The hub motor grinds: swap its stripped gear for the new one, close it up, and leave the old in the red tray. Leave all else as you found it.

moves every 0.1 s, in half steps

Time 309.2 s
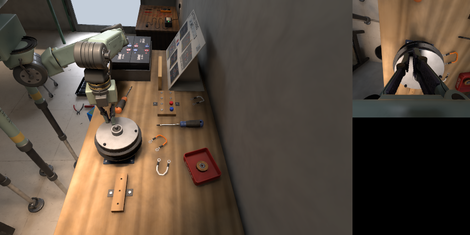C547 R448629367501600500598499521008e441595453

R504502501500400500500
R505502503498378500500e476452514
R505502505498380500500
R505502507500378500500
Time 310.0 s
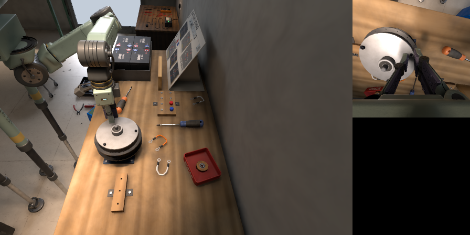C547 R449629369500600499467501594014e433582458

R497502507500380500500e497500505
R495502505500380500500e497500505
R494502503500378500500e496496503
R494502501500378500500e498498502
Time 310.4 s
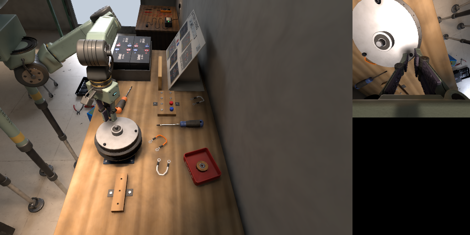C547 R448629370500600500406500534014e433581459

R494502501500380500500e494492503
R496502499500378500500e498498500
R495502497500380500500e504504497
R495502495500378500500e504502497
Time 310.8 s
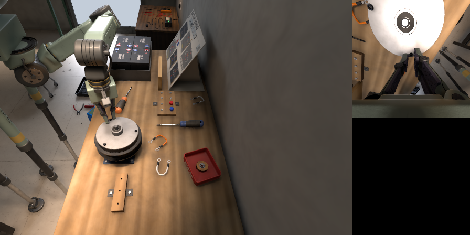C547 R447629370500600500415500448014e432581459

R495502495500378500500e504502497
R497502494500378500500e501500496
R499502494500380500500e503502495
R501502494500380500500e505504495
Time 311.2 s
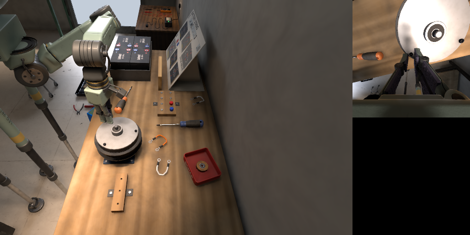C547 R446629369500600500487500401014e433581458

R503502493500378500500e507506495
R503502493500378500500e503500495
R503502493500380500500e503502495
R505502495500380500500e495488497
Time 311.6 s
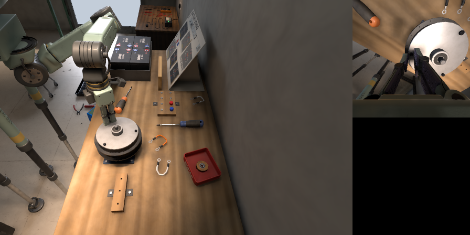C547 R447629368500600500569500428014e434581456

R506502497500386500500
R504502499500430500500
R502502500500472500500
hold
